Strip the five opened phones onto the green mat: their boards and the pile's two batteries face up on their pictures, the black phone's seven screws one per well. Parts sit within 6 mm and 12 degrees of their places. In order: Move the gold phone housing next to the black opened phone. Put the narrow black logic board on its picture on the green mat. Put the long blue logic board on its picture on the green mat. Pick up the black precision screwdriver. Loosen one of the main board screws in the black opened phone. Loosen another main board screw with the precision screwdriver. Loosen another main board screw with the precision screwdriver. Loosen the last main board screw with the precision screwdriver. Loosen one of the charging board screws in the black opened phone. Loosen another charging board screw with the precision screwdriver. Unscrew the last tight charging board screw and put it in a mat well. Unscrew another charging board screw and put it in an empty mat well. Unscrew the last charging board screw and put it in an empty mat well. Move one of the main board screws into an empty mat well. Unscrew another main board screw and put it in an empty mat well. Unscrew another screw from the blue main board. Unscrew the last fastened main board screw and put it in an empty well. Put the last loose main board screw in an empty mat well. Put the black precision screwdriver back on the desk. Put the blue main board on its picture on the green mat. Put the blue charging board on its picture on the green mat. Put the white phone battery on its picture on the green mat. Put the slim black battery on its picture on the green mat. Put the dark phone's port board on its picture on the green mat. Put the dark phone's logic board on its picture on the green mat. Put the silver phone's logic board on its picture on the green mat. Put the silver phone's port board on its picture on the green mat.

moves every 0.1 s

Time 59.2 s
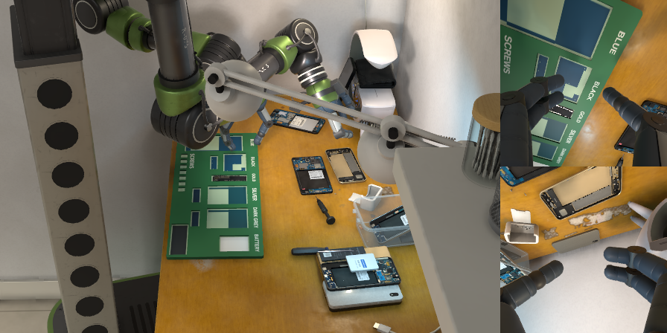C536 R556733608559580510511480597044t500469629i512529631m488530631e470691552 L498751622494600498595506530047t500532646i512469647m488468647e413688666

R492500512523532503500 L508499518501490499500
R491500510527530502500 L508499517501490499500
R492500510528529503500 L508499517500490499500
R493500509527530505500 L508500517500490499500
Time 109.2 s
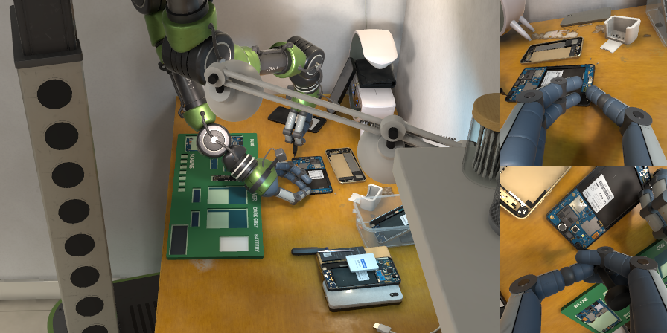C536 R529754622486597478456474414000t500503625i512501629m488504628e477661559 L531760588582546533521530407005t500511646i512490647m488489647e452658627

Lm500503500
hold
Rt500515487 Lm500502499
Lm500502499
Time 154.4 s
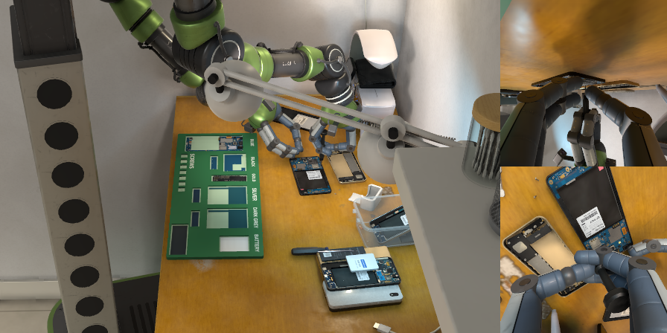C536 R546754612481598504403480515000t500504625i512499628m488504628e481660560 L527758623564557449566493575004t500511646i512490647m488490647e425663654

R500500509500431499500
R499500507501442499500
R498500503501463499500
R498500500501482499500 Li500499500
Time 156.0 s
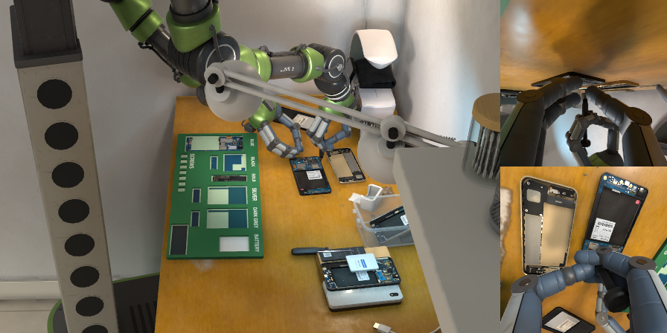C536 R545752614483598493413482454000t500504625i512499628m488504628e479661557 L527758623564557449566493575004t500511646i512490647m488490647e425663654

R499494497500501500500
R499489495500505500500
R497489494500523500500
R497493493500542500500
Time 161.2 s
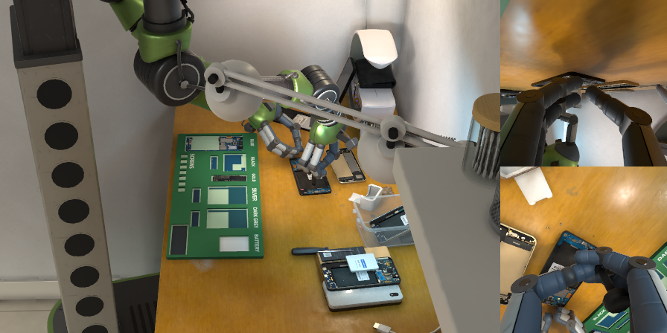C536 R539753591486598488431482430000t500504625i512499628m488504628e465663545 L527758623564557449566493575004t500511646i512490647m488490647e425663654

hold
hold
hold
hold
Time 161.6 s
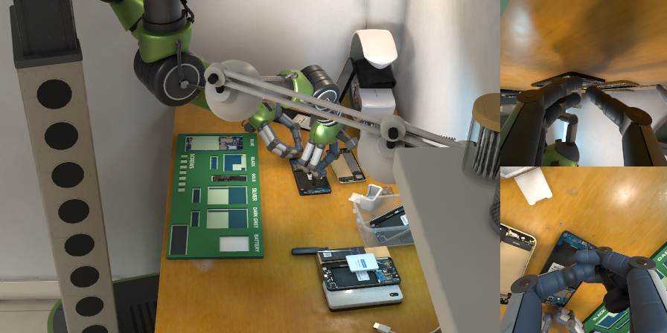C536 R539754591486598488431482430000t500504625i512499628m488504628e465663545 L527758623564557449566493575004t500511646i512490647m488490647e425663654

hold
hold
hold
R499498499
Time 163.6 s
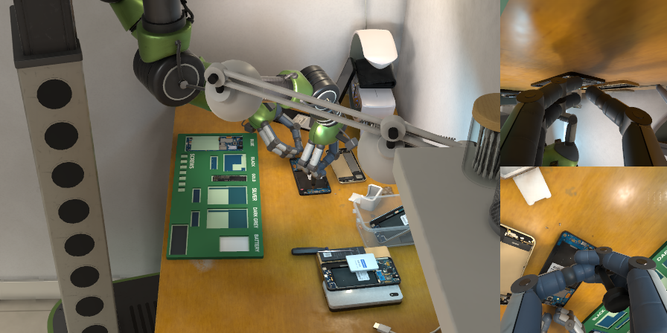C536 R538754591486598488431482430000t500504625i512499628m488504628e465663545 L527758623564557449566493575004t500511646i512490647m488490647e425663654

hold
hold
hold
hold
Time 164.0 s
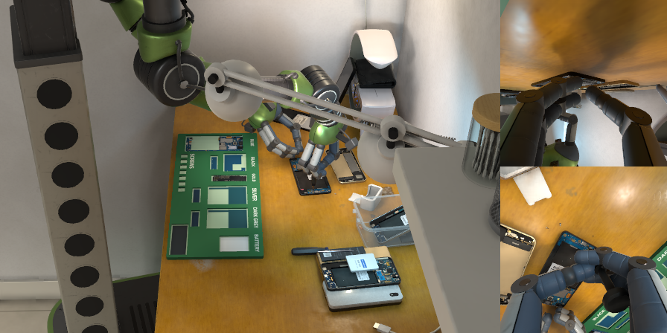C536 R538754591486598488431482430000t500504625i512499628m488504628e465663545 L527758623564557449566493575004t500511646i512490647m488490647e425663654

R497501502500479500500
R494501504500457500500
R492500505500438500500
R490500504500429500500 Li500498501
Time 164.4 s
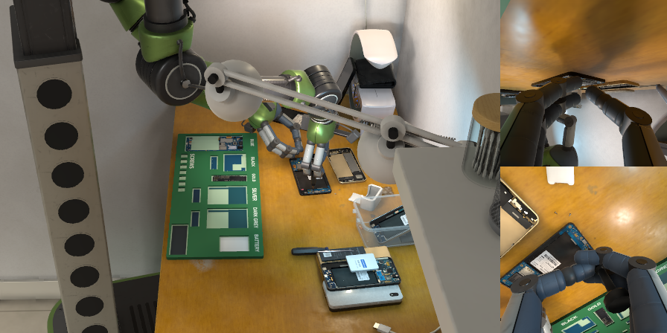C536 R537754592493598482471481406000t500504625i512499628m488504628e466663545 L527758623564557449566493575004t500511646i512490647m488490647e425663654

R490500502501425500500
R490500499501424501500
R490500497501424501500
R491500494501424501500
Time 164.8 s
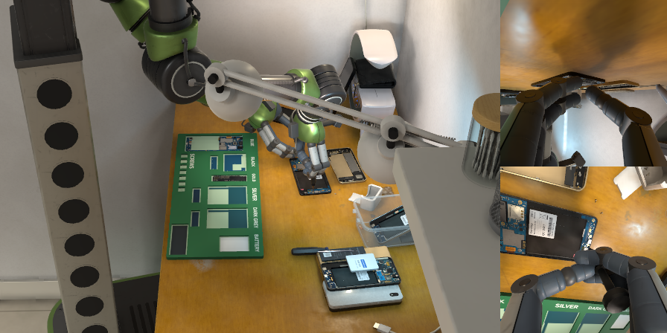C536 R534754591510598483555481419000t500504625i512499628m488504628e468663547 L527758623564557449566493575004t500511646i512490647m488490647e425663654

R492500493500423501500
R494500491500424501500
R496500490500424501500
R498500489500424501500
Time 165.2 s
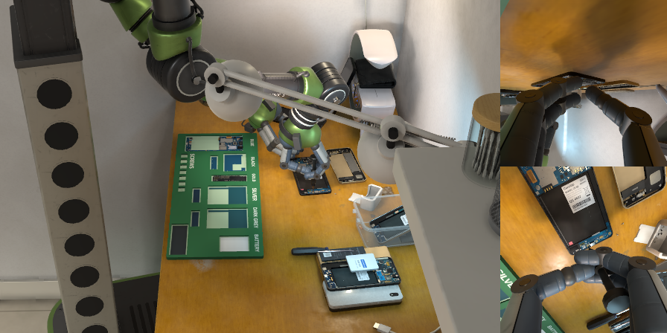C536 R532754588519598497598481492000t500504625i512499628m488504628e470663548 L527758623564557449566493575004t500511646i512490647m488490647e425663654

R501500489500424501500
R503500491499424501500
R505500492499424500500
R507500493499424500500
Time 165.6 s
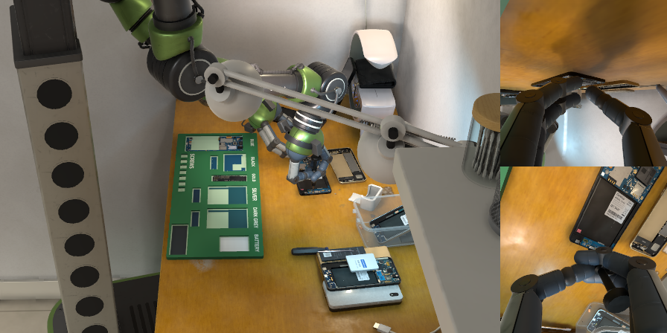C536 R534754586514598513568481571000t500504625i512499628m488504628e470663548 L527758623564557449566493575004t500511646i512490647m488490647e425663654

R508500494499424500500
R509500496499424500500
R509500499499424500500
R509500501499424500500
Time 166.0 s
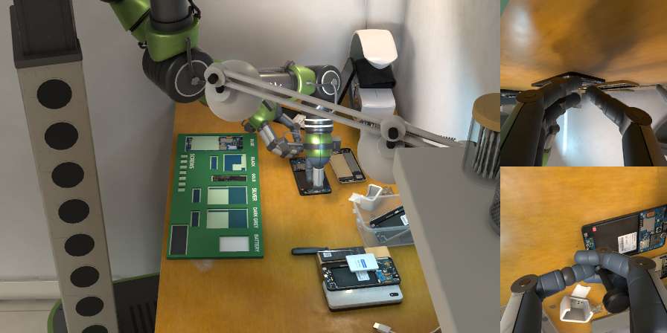C536 R537754585499598519487481597000t500504625i512499628m488504628e469663547 L527758623564557449566493575004t500511646i512490647m488490647e425663654

R509500504499424500500
R508500505500423500500
R506500507500423499500
R504500508500424499500
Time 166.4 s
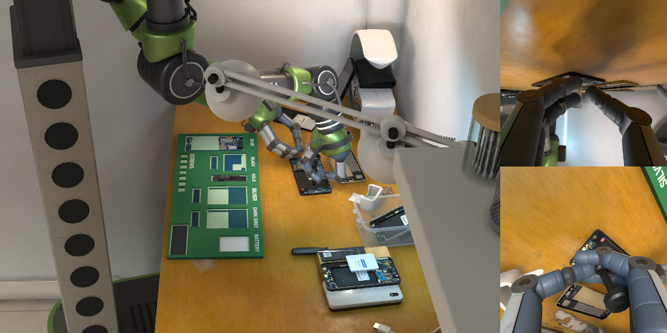C536 R539754587484598511416481550000t500504625i512499628m488504628e467663546 L527758623564557449566493575004t500511646i512490647m488490647e425663654

R503500509500427499500 Li500499501
R501500509500431499500
R500500507501442499500
R499500504501463499500 Li500498501
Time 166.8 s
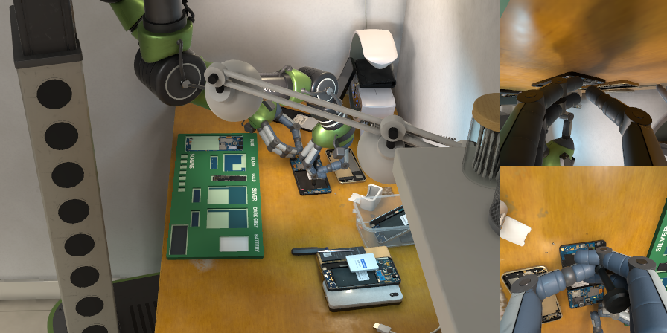C536 R540754590481598497404481477000t500504625i512499628m488504628e465663545 L527758623564557449566493575004t500511646i512490647m488490647e425663654

R498500501
R498498499
R498496498
R499495499
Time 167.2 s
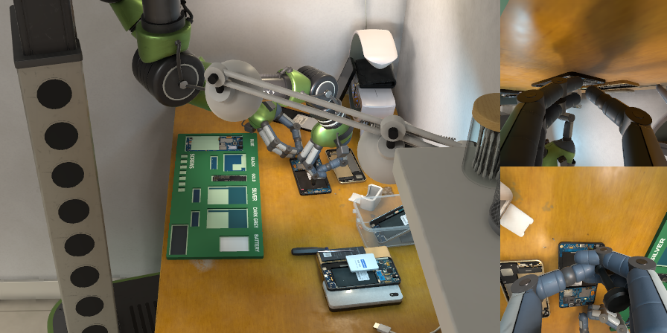C536 R539753589482598496407482469000t500504625i512499628m488504628e464663545 L527758623564557449566493575004t500511646i512490647m488490647e425663654

R499495500
hold
R500498500 Li500497501
hold
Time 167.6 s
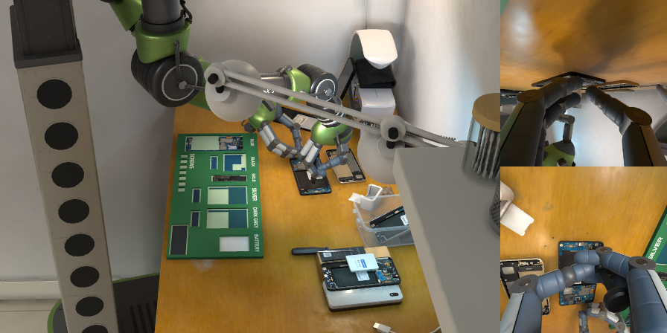C536 R539752589482598496407481469000t500504625i512499628m488504628e464663544 L527758623564557449566493575004t500511646i512490647m488490647e425663654

hold
hold
hold
hold
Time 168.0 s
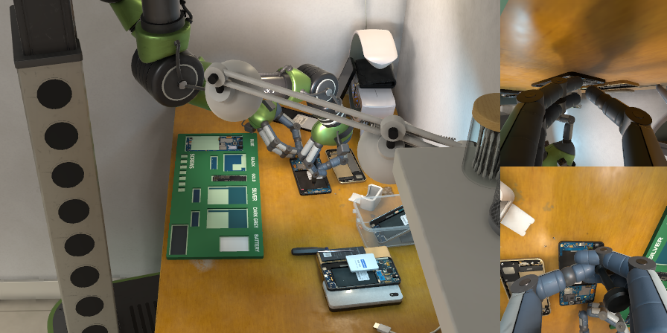C536 R539752589482598496407481469000t500504625i512499628m488504628e464663544 L527758623564557449566493575004t500511646i512490647m488490647e425663654

hold
hold
hold
hold
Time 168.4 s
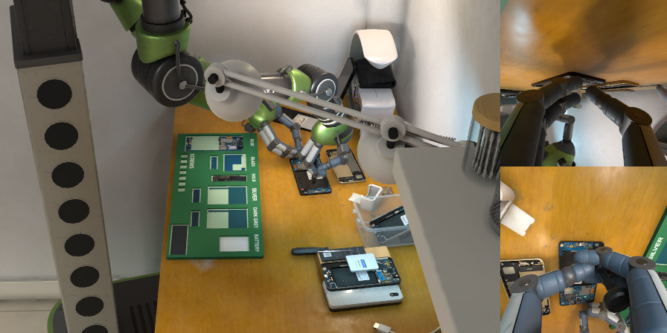C536 R539752589482598496407481469000t500504625i512499628m488504628e464663544 L527758623564557449566493575004t500511646i512490647m488490647e425663654

Li500497501
R499497500500501500500
R500492500500503499500
R501489500500514500500
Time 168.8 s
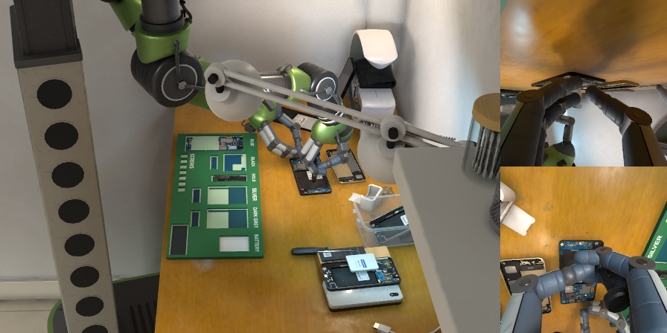C536 R539751589482598497406482471000t500504625i512499628m488504628e464663544 L527758623564557449566493575004t500511646i512490646m488490647e425663654

R501491500500533500500
R500495500500551500500
R500498500499561500500
R500498500499564499500
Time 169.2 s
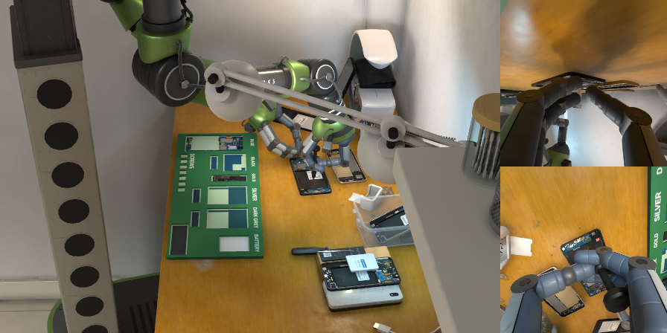C536 R539749590482598507405481526000t500504625i512499628m488504628e464663545 L527758623565557449566493575004t500511646i512490646m488490647e425663654

R501498500499565499500
R500499499500565499500
R500499500500566499500
R500499500500565500500 Li500497501
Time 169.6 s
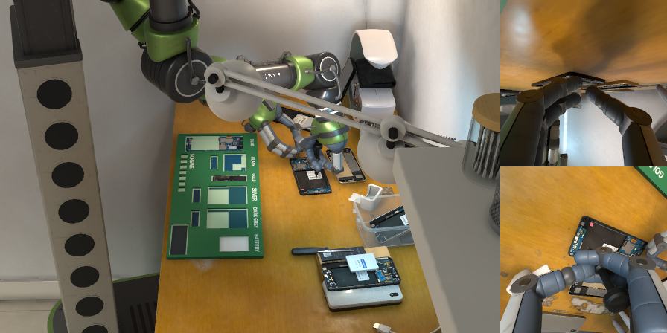C536 R540749590493598517450482585000t500504625i512499628m488504628e468663547 L527758623565557449566493575004t500511646i512490646m488490647e425663654

R500498500500565500500
R500498500499565500500
R499499500499565500500
R499499501499565500500
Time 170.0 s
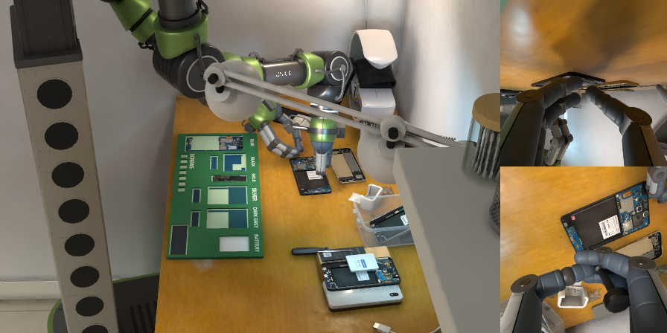C536 R540748590506598517523482596000t500504625i512499628m488504628e473663551 L527758623565557449566493575004t500511646i512490646m488490647e425663654

R500499501500565501500
R500498501500565501500
R500499501500565500500
R500499500500565500500
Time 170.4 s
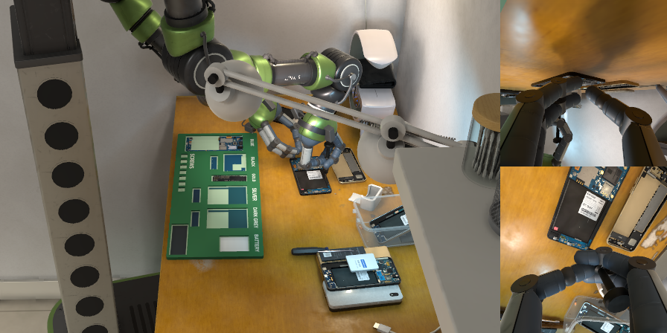C536 R541748591516598508583482553000t500504625i512499628m488504628e477662552 L527758623564557449566493575004t500511646i512490646m488490647e425663654

R501499500500565500500
R501499501500565500500 Li500497502
R501499501500565500500
R500499501500565500500
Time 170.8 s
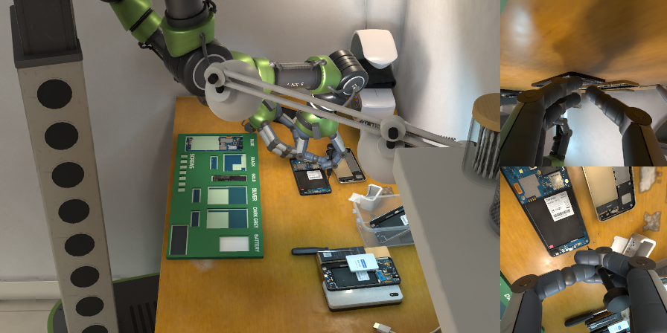C536 R541748591517598494597482481000t500504625i512499628m488504628e477662552 L527758623564557449566493575004t500511646i512490647m488490647e425663654

R500499500501565500500
R500499500501565500500
R500499500501565500500
R501499501500565500500
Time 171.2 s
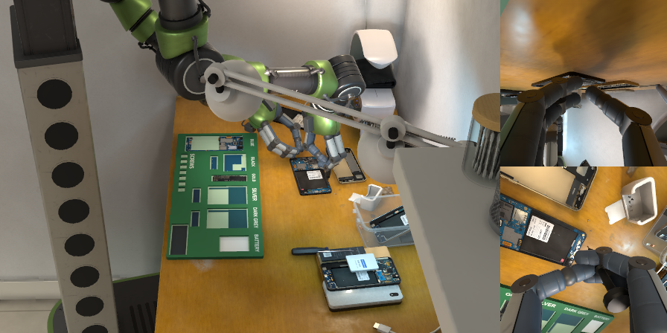C536 R542748591509598484557482420000t500504625i512499628m488504628e474663549 L527758623564557449566493575004t500511646i512490647m488490647e425663654

R501499501500565500500
R500500501500565500500 Li500496501
R500500500501565499500
R500500500501565499500
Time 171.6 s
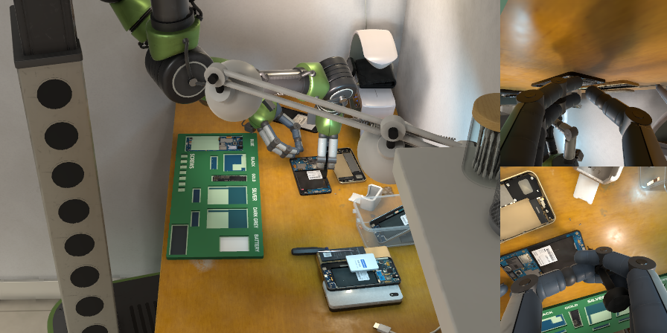C536 R542748591495598482485482403000t500504625i512499628m488504628e469663547 L527758623564557449566493575004t500511646i512490647m488490647e425663654

R500500500501565499500
R501502501501556499500
R501507501501539499500
R501510502500521499500
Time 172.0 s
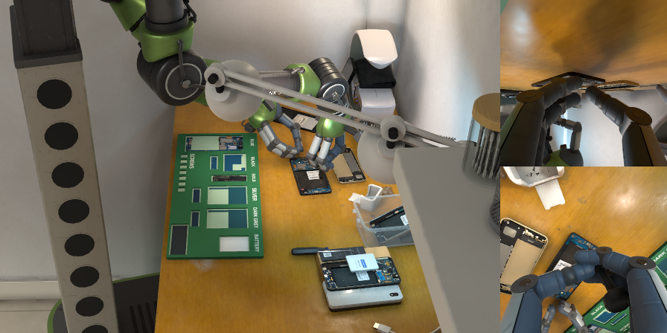C536 R542749591487599489433483428000t500504625i512499628m488504628e466663546 L527758623565557449566493575004t500511646i512490647m488490647e425663654

R500511501500509500500
R500508500
hold
hold
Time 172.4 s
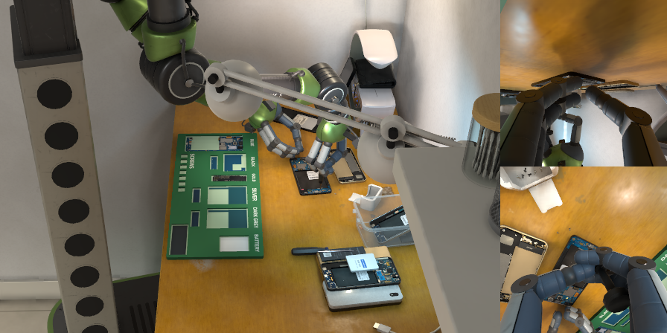C536 R542752591486598489429483432000t500504625i512499628m488504628e467663546 L527758623564557449566493575004t500511646i512490647m488490647e425663654

hold
hold
Li500497501
hold
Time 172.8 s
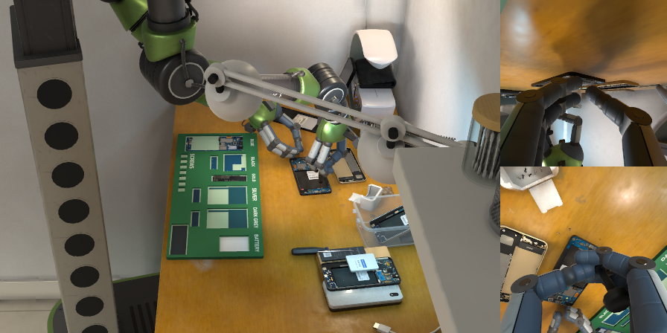C536 R542752591486598489429483432000t500504625i512499628m488504628e467663546 L527758623565557449566493575004t500511646i512490646m488490647e425663654

hold
R499501500
R499502500
R499504500
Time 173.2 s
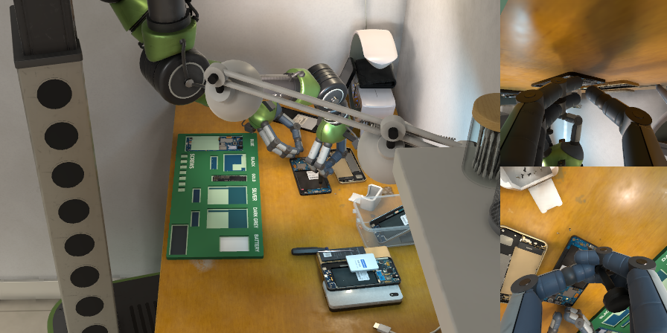C536 R542753591486598489429483432000t500504625i512499628m488504628e467663546 L527758623565557449566493575004t500511646i512490646m488490647e425663654

R499504499
R499504499
hold
hold
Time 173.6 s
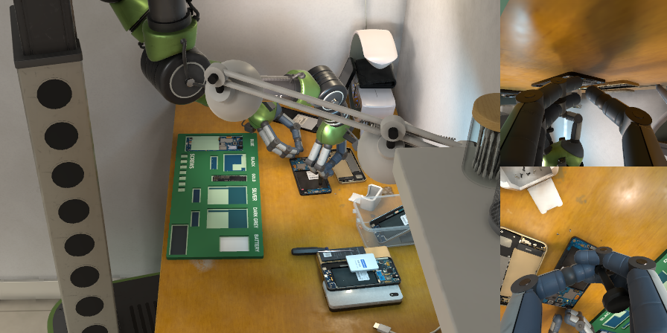C536 R542754591486598489429483432000t500504625i512499628m488504628e468663546 L527758623565557449566493575004t500511646i512490646m488490647e425663654

hold
hold
hold
Li500497502
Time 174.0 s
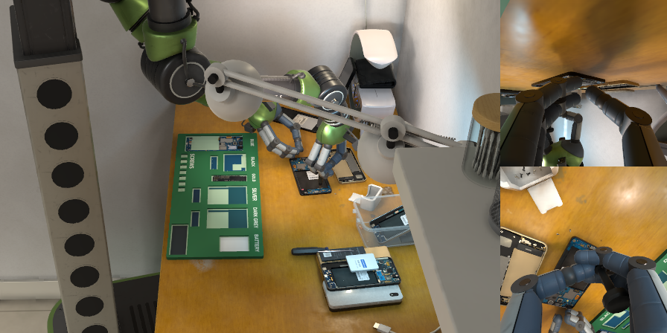C536 R542754591486598489429483432000t500504625i512499628m488504628e468663546 L527758623564557449566493575004t500511646i512490647m488490647e425663654

hold
hold
hold
Li500498501
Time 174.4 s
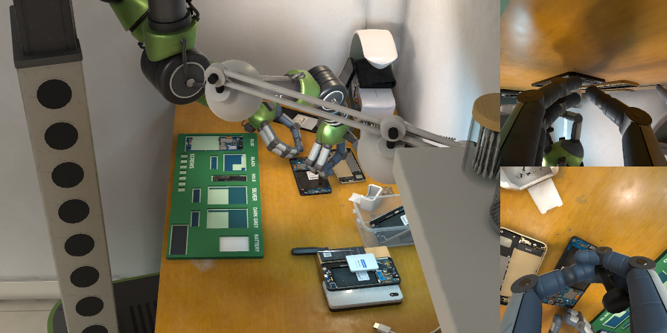C536 R542754591486598489429483432000t500504625i512499628m488504628e468663546 L527758623565557449566493575004t500511646i512490647m488490647e425663654

R498501500500499499500
R497501501500484500500
R495501503500463500500
R493501504500444500500
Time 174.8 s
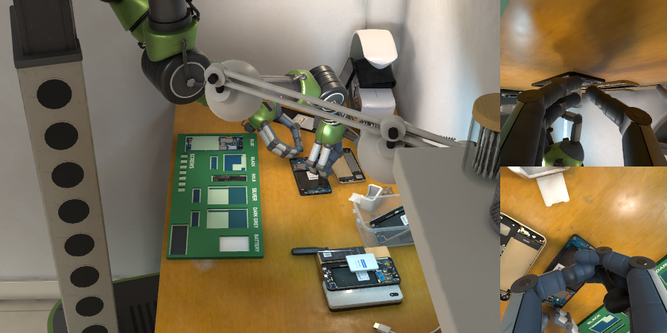C536 R542754592489598486447482417000t500504625i512499628m488504628e468663547 L527758623565557449566493575004t500511646i512490647m488490647e425663654

R491501505500432500500
R490501503501426500500
R489501501501423501500 Li500498500
R489501498501423501500
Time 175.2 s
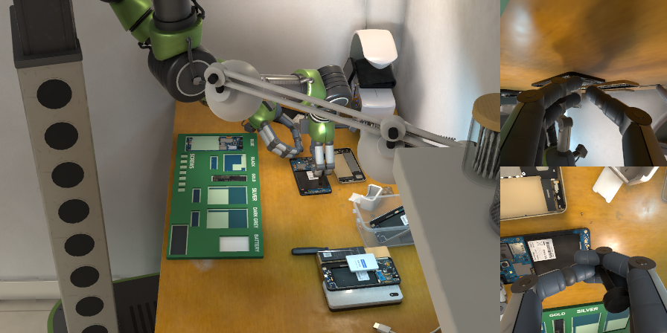C536 R539754592504598482527482406000t500504625i512499628m488504628e471663548 L527758623564557449566493575004t500511646i512490647m488490647e425663654

R489501496501423501500
R490501493501423501500
R492501491500423501500
R494501490500423501500
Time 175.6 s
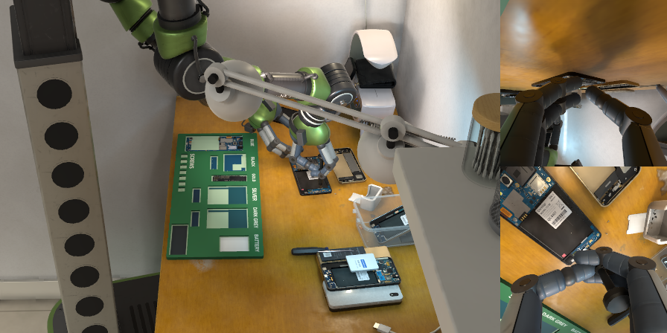C536 R537754590517598492591481462000t500504625i512499628m488504628e473663549 L527758623564557449566493575004t500511646i512490646m488490647e425663654

R496500490499423501500
R499500489499423502500
R501501489499423501500
R504501490499423501500
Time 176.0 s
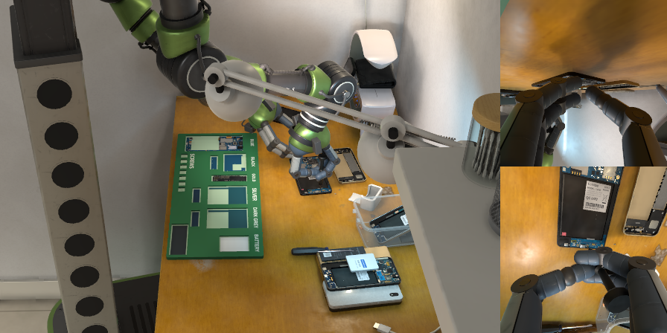C536 R537754587517598508586481547000t500504625i512499628m488504628e474662550 L527758623564557449566493575004t500511646i512490646m488490647e425663654

R505501492499423501500
R507500493498423500500 Li500499502
R508500495498423500500
R509501497499423500500
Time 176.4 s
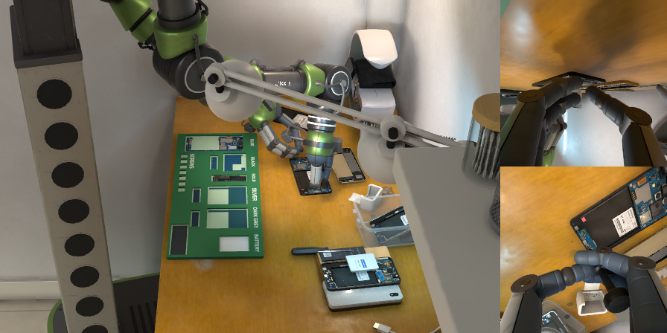C536 R540754586505598518518482597000t500504625i512499628m488504628e473663550 L527758623564557449566493575004t500511646i512490647m488490647e425663654

R509501499499423500500 Li500498501
R509501501499423499500
R508500504499423499500
R507500506499423499500
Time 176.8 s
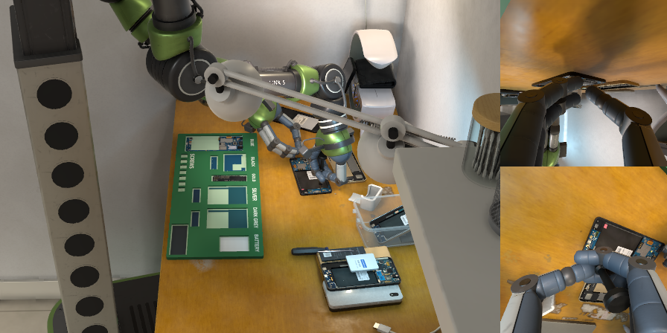C536 R542754586489598515435482574000t500504625i512499628m488504628e470663548 L527758623564557449566493575004t500511646i512491647m488490647e425663654

R505501508500423499500
R504501509500425499500
R502501509500430499500 Li500497500
R500500508500437498500
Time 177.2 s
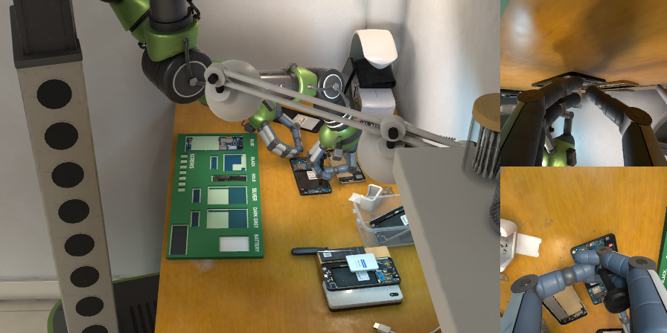C536 R543754589481598501402481499000t500504625i512499628m488504628e468663547 L527758623564557449566493575004t500511646i512490646m488490647e425663654

R498500505501457498500
R498500502501477499500 Li500497501
R497499500
R498497500
